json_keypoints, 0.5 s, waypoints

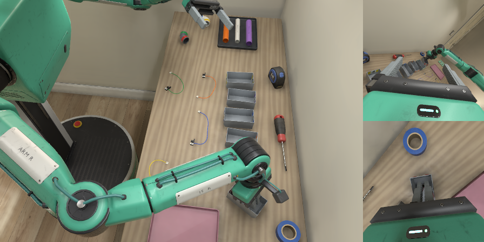R 790 -321 40, 23 -16 -96, -57 -82 0, 7. L 637 133 281, 58 -79 -18, -68 -59 42, 110. Camera 628 -607 828, -8 56 -82, 99 13 -1
{"right": {"points": [762.4, -301.3, 154.9, 798.0, -310.0, 39.8, 782.7, -332.1, 39.9]}, "left": {"points": [567.0, 228.5, 302.7, 592.3, 94.6, 309.0, 681.2, 171.8, 253.9]}}

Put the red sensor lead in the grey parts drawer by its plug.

{"right": {"points": [762.3, -301.0, 145.4, 801.1, -305.3, 30.4, 779.9, -336.0, 30.5]}, "left": {"points": [566.9, 228.8, 302.7, 592.1, 94.9, 309.0, 681.1, 172.1, 254.1]}}
